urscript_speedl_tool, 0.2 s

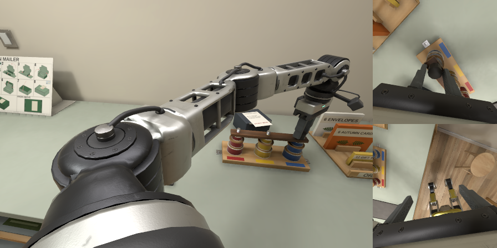R 328 70 55, 0 100 0, 36 0 -93, 110. L 381 327 459, 0 100 0, -84 0 -54, 38. Base. Head 69 33. Camera 451, 0 54 84, 100 0 0

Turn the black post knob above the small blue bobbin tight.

speedl(in_tool([0.000, 0.000, 0.000, 0.00, 0.00, 0.00]), a=5) # right
rq_move(0) # right
speedl(in_tool([0.001, 0.004, 0.000, 0.00, 0.00, 0.00]), a=5) # left
rq_move(159) # left
set_base([0.000, 0.000, 0.00])
set_head([0.00, 0.00])
